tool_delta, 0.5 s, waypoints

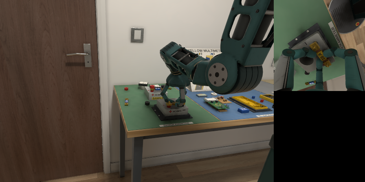R 181 296 652, 0 100 0, -76 0 -66, 20, tips 0 -18 135, 18 10 136, -14 8 135. Base. Camera 352, 1 34 94, 100 -3 0

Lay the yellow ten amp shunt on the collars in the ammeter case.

R500500500500500500509t500494500i504503501m495503500
